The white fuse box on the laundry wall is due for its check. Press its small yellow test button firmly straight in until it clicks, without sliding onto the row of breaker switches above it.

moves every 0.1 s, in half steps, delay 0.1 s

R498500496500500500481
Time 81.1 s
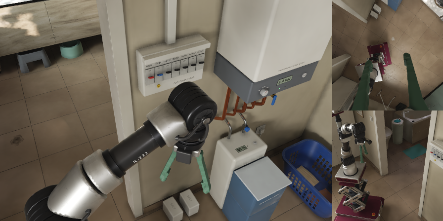C543 R513664353501600500595500468096e445635309

R500502502504498500500
R501508512508498500463
R498514532516496501500
R499522556524492501478
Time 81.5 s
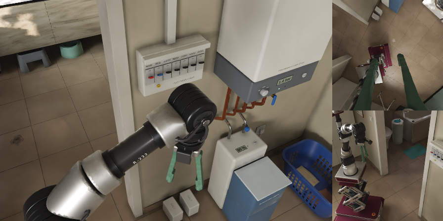C543 R513666357500600507595502470057e444635309

R502530574528490500500
R501538588530490500476
R500540594530492500500
R500538596530492500476
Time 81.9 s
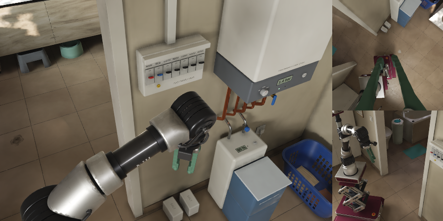C543 R514673376499596527597508478019e444635309

R500538596532490500500
R500536596532490498500
R498536596532490498500
R498536594530490500500
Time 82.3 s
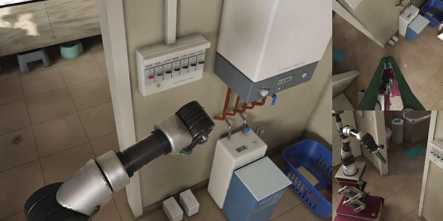C543 R514683401495587550599512489000e446636311

R500536596530490500500
R500536596532492500500
R496536594532492500500
R496534594532492500500
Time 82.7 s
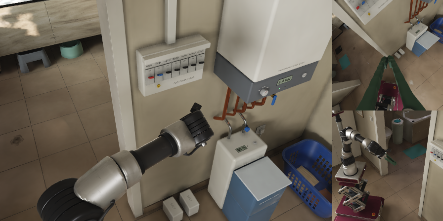C543 R514690420491575565599514497000e452638316

R496532596532490500500
R494534597530490500500
R492532597530492498500
R490530597532492498500
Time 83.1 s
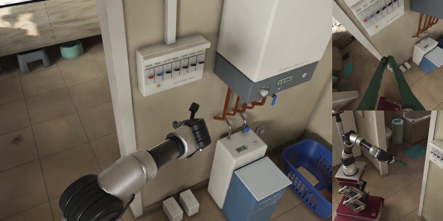C543 R513697442486560579599513507000e461644322

R490530597532490500500
R490528597532490500500
R486526597532490500500
R482524595532492500500
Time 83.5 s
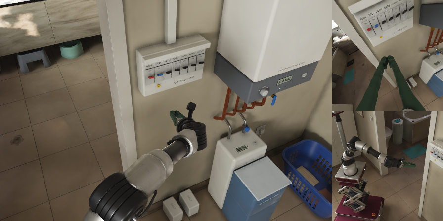C543 R511704464479541589598511518000e474655331

R480522595532492500500
R478520594532492500500
R473516588532490502500
R473510576532490502500
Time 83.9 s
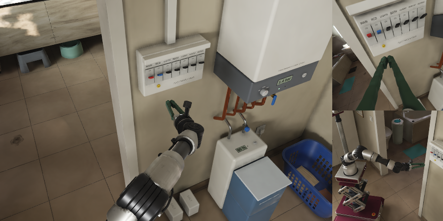C543 R506708485472521594596507527000e486672342

R475504558530492500500
R476500541526494500500
R482496527522496501500
R489498515514496501500
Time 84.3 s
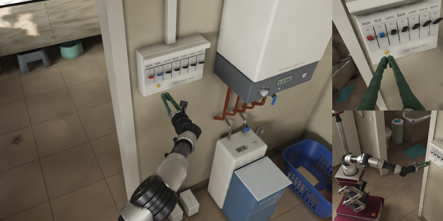C543 R502709497467502594594501533000e491686351

R492498504508498502500
hold
hold
hold
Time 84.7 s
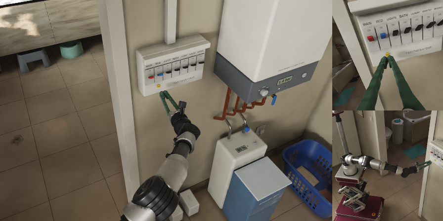C543 R501709498466500594594500534000e491689352

hold
hold
R498496492
hold
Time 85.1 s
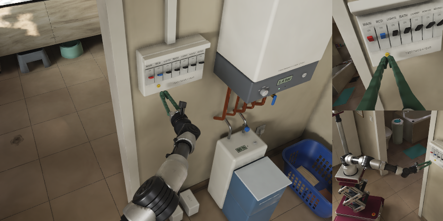C543 R501709498466500594594500534000e491689352

hold
hold
R498498498
R494498506
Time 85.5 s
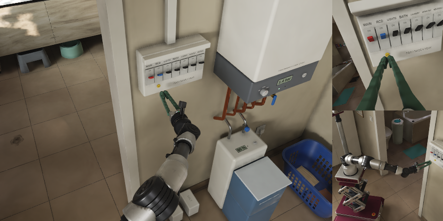C543 R501709499466500594594500534000e491689352

R493500516
R491500521
R489498521
R487498519
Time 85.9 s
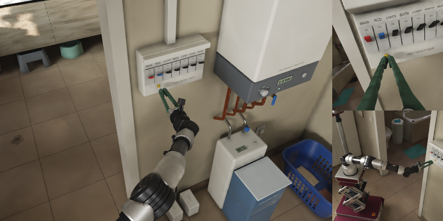C543 R500709504466500594594501534000e488693358

R489498513
R491498509
R492498504
R490498503
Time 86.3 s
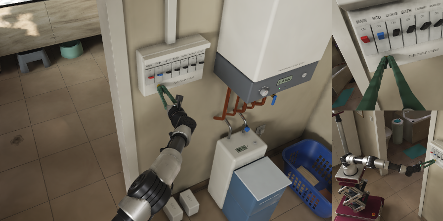C543 R498709509466500594594501534000e486695362

R492498500
R494498498
R494500498
R492500498
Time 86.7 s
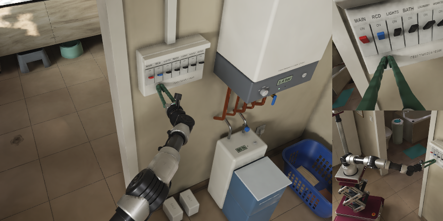C543 R497709510466500594594500534000e484697364

R492500496
R492500498
hold
hold
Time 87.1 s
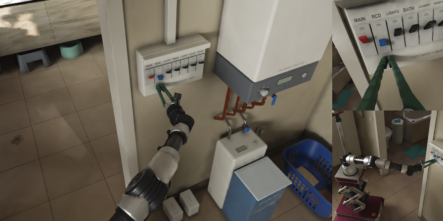C543 R497709510466500594594500534000e484697365

R497500488
R505500476
R517500455
R528496438500500500534
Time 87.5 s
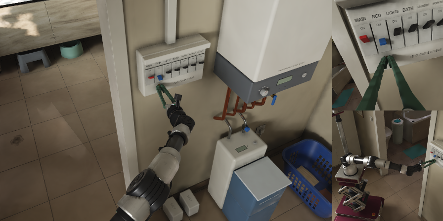C543 R499709507466500594594500534000e487694360

R536496428
R533498424502500500540
R533498424502500500540
R536496426500500500540
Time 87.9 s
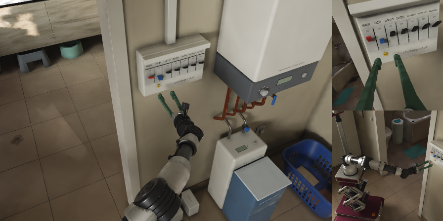C543 R507709490467500594594500533063e494688347

R530498436500498500540
R525498448
R516500463
R509498475
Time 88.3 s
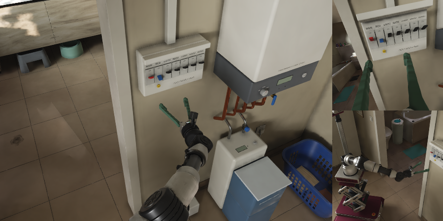C543 R512709481467500594594500533095e498685339

hold
hold
R498498494
hold
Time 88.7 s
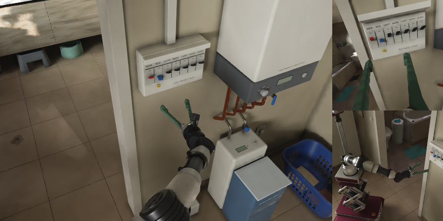C543 R513709480466500594594500534095e498684338

hold
hold
hold
hold
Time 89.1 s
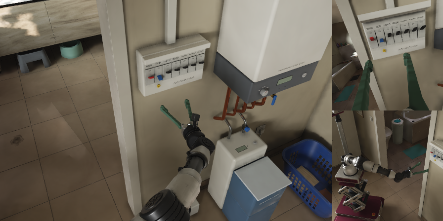C543 R513709480466500594594500534095e498684338

hold
hold
hold
hold
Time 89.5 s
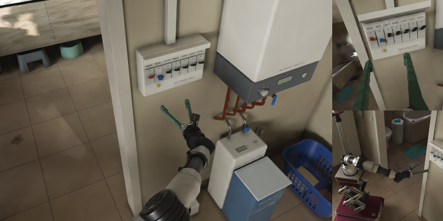C543 R513709480466500594594500534095e498684338

hold
hold
hold
hold
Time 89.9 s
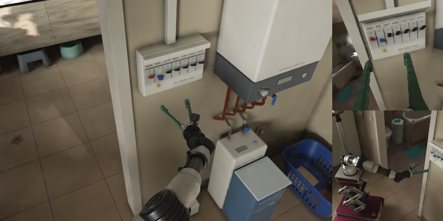C543 R513709480466500594594500534095e498684338

hold
